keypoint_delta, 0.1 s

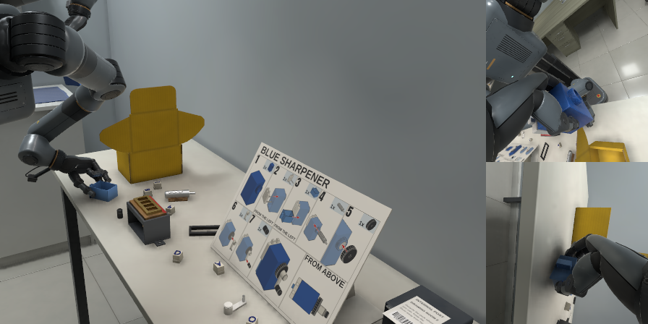R -434 635 1322, 71 64 -29, 37 1 93, 45, tips 17 14 124, 26 75 124, 6 75 124, -13 40 60. L -508 264 1421, 16 98 9, 55 -16 82, 51, tips 17 -15 124, 27 -82 125, 6 -82 125, -16 -82 121. Base. Camera 661, 1 37 93, 100 -3 0

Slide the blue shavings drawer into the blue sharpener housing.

R497488500505500514494500487t502526495i499486497m500486496r500500498 L501517500493503487508498511t507445475i498535491m500519495r497508499 B500500500
